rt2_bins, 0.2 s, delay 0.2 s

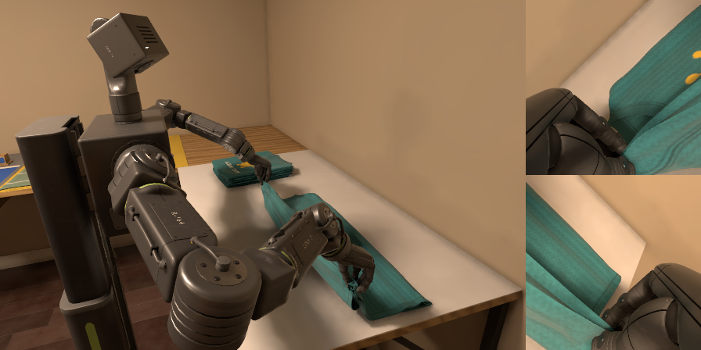R 463 -308 105, 3 0 -100, 100 -1 3, 1, tips 14 31 106, 19 44 106, 5 44 106, -11 39 102, -23 40 92. L 465 307 107, 4 0 -100, -100 -1 -4, 2, tips 14 -30 106, 18 -45 106, 6 -44 107, -11 -38 102, -23 -40 92. Base. Camera 109 -819 601, 28 89 -37, 95 -31 -5

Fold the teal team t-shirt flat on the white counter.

0 130 128 130 128 128 128 255 128 128 128 128 128 128 128 128 128 128 128 128 128 128 128 131 128 130 128 128 128 255 128 128 128 128 128 128 128 128 128 128 128 128 128 128 128 128 128 128
